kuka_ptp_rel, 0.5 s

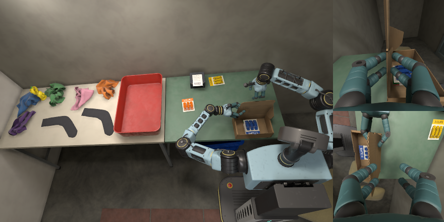R joints 111 6 -83 70 99 -102 59, 514 21 317, 12 0 -99, 99 11 12, 46, tips 19 -31 131, 19 31 131, -19 31 131, -19 -31 131. L joints 45 58 -58 101 144 -49 -3, 482 78 167, 6 -98 -21, -99 -3 -14, 8, tips 19 14 130, 19 -10 129, -19 -10 129, -19 11 130. Torso joints 664. Base. Camera -209 392 1390, 50 13 -85, 1 -99 -15

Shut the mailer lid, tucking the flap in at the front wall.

R: PTP_REL {A1 -1.73, A2 4.22, A3 -1.66, A4 12.61, A5 -0.21, A6 3.06, A7 10.28}
R: GRIP(46.5)
L: PTP_REL {A1 -0.18, A2 -0.02, A3 0.00, A4 -0.06, A5 0.04, A6 0.00, A7 -0.24}
L: GRIP(0.0)
L: SET_thumb({thumb_x 0.0, thumb_y -3.1, thumb_z -1.1})
L: SET_index({index_x 0.0, index_y 4.3, index_z -1.9})
L: SET_middle({middle_x 0.0, middle_y 4.4, middle_z -2.1})
L: SET_ring({ring_x 0.0, ring_y -5.1, ring_z -1.3})
SET_torso({t1 1.4})
